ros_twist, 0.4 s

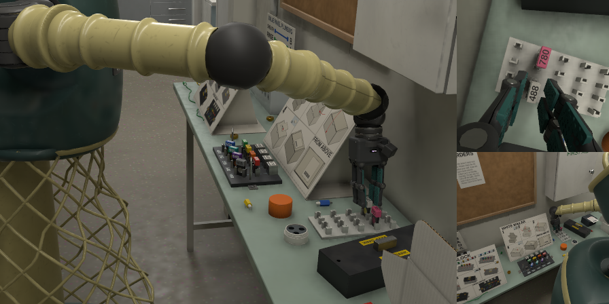R 841 -46 909, 9 -22 -97, -92 -39 1, 27. Camera 741 -1325 1532, -17 91 -38, 98 20 2

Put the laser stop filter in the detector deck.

twist: {linear: {x: 0.001, y: 0.000, z: -0.001}, angular: {x: 0.00, y: 0.00, z: 0.00}}
gripper: {position: 0.000}
